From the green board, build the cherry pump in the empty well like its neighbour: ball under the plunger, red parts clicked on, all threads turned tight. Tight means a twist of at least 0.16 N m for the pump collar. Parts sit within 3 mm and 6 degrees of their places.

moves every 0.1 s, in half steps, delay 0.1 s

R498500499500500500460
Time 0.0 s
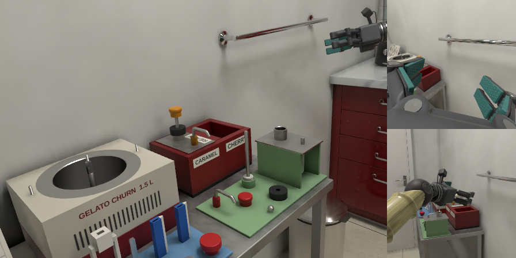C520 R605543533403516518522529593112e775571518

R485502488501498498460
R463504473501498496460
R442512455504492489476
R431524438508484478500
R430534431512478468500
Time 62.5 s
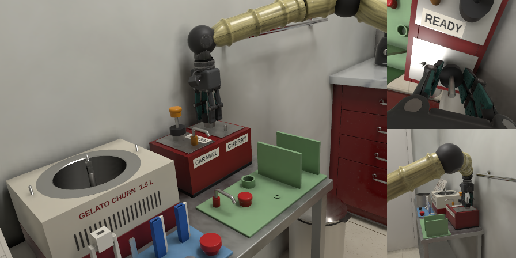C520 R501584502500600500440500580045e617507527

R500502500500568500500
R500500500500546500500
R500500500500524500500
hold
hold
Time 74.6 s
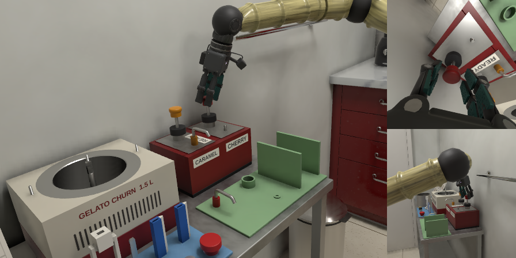C520 R501569502469594513462500408054e632514538

hold
hold
R499476497
R500454489
R500454460500502500500
R499466427500506500500
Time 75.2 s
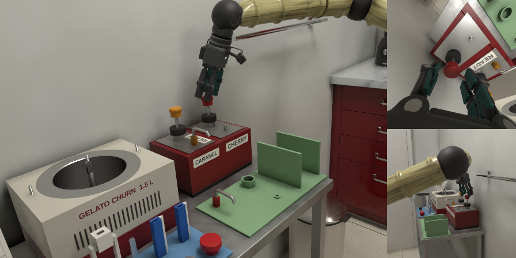C520 R501564501469594512462500408054e632511537

R495480404500512500500
R497492394500516500488
R497506392500518500500
R498516390500518500500e446480456
R497526394500518500500
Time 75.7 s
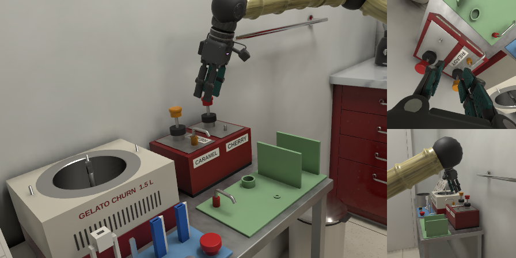C520 R501560476470594516451500413042e622502527

R498534397500518500500
R498544401500518500500
R498556408498520499500
R498570418498518499500
R497580427500518500500
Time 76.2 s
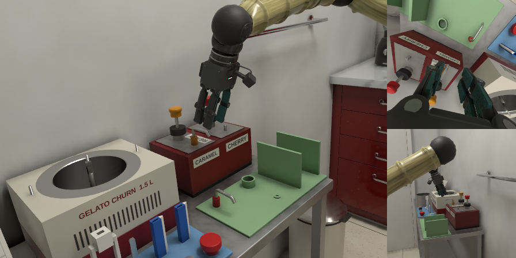C520 R500570448474594522436500423042e606499513

R498586442500516500500
R499590457500512500500
R502586473498508499500
R501572485
R500548494
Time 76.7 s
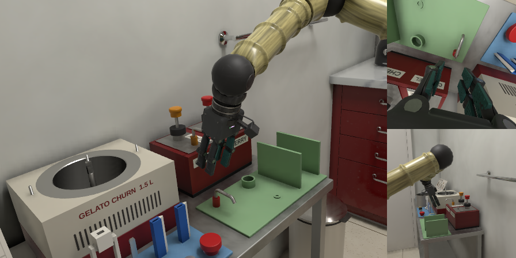C520 R500594433478594525426501433042e592505503

R501532498
R501516498
hold
hold
hold
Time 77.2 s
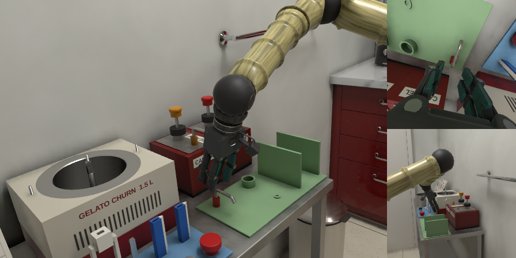C520 R500602432478594525426500433042e590509503

hold
R499526502e492518504
R499550502502502501500e486530503
R499560502
R500552500
R502538501
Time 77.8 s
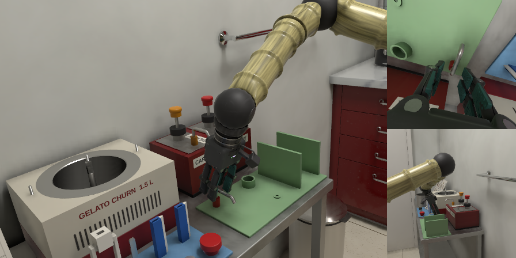C520 R500611433478594525425500433042e587514503

R502524501
R500510500
hold
hold
R500500500500500500467
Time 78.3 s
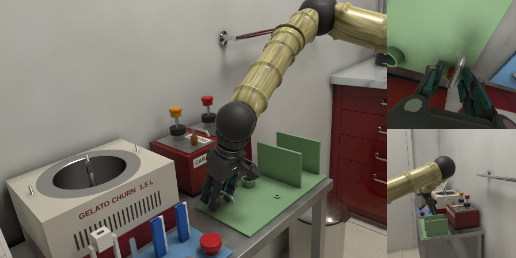C520 R500617433478594526425500433042e586517503

hold
hold
hold
hold
hold
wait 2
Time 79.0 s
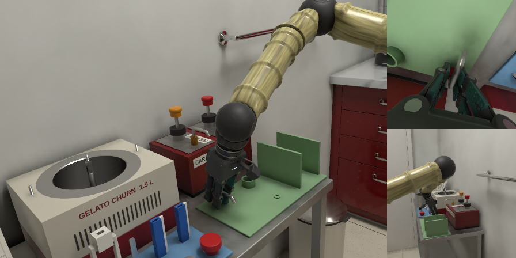C520 R500617433478594526425500433017e586517503

R500474500
R502446501
R505422504
R508410512498500499500
R512406524
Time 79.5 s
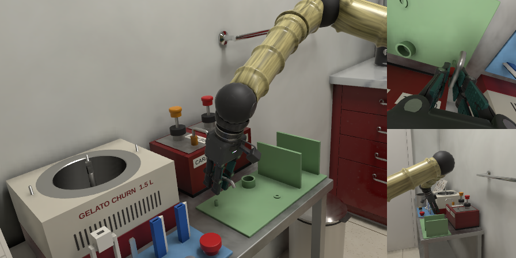C520 R501604434477594525425500433017e589511504

R519408535
R524414543499500497500
R526418550e557474536
R523426558499500497500e558480539
R522430566499500497500
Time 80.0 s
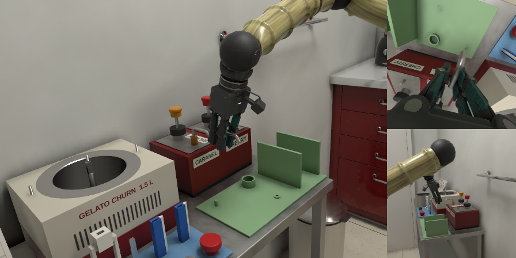C520 R507580445478595524426500433017e603500511

R519440575499500497500
R515456585499502497500
R510482593
R507506595499500497500
R508522593
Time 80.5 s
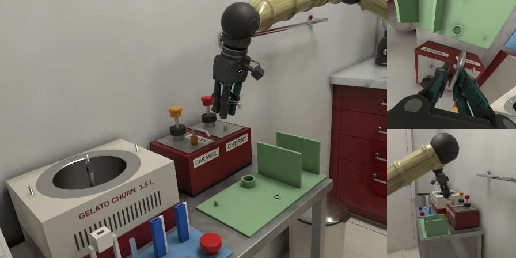C520 R511569468480595522425500434017e619498522

R508530586
R508532569
R504530553
R501526530500500500500
R501522513
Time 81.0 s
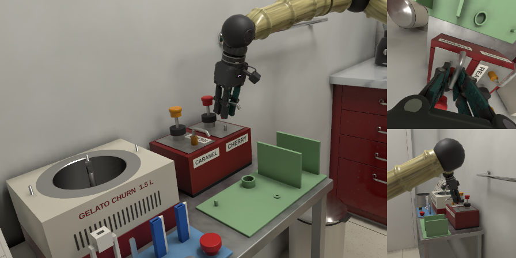C520 R512577487481596522425500433017e628505532

R501512503
hold
hold
hold
hold
R501510498
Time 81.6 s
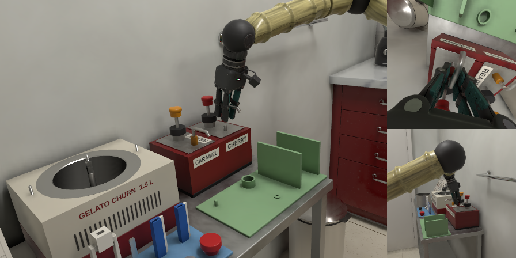C520 R513579488481596522425500433017e629506533

R499518497500502500500
R498520499
R500516500
R501516498e498514506
R501518498
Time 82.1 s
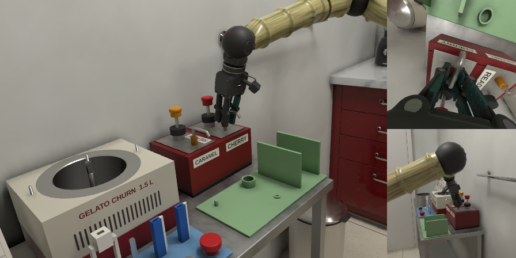C520 R513583488481596522425500434017e628508533

R500522500
R500520500
R501518498
R499522497
hold
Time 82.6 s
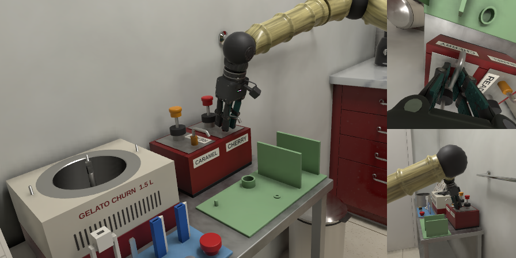C520 R513587488480596522425500434017e627510534

hold
R500512500
R500502500
R500496500
R500492500
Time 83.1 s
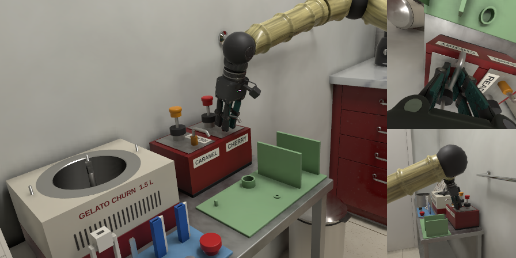C520 R513587488481596522425500434017e627510534

R500490500
hold
hold
hold
R501500498
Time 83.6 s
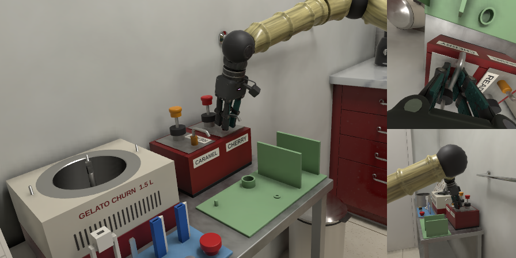C520 R513586488481596521425500434017e627510534

R501504498502500501521
hold
hold
R500502500
R500502500
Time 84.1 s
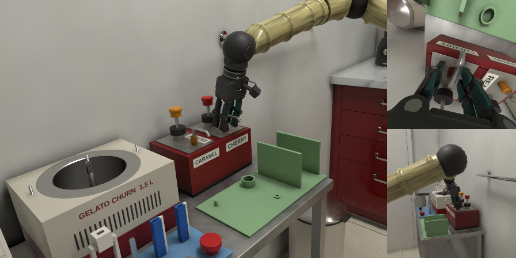C520 R513586488481596522425500434038e627510534

hold
hold
R501476498
R501452498500500500532
R503440497
R507438492
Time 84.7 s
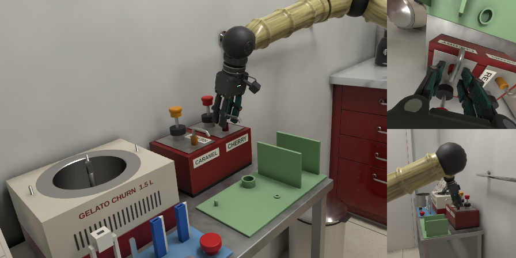C520 R513582488481596522425500434044e628507533

R518434479
R530434464
R532440461e518470492
R528452466e515478495
R519468477
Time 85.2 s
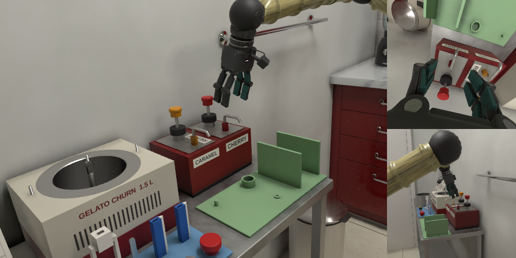C520 R519564482481596522425500434070e633498531

R514480486
R507490492
R503498497
hold
hold
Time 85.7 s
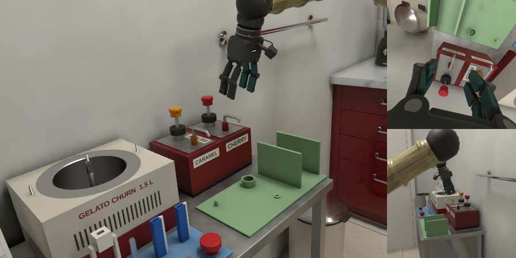C520 R522559478481596522425500434070e635496530

hold
hold
hold
hold
hold
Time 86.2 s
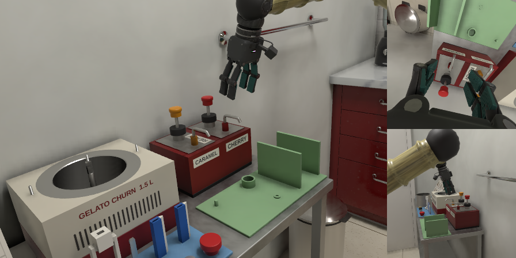C520 R522559478481596522425500434070e635496530

hold
hold
hold
hold
hold
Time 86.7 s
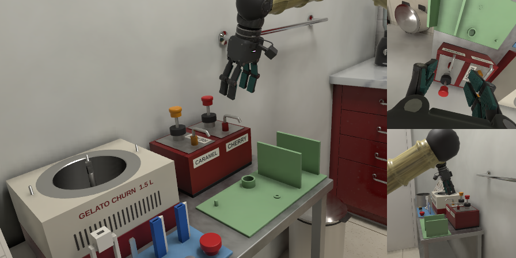C520 R522559478481596522425500434070e635496530

done
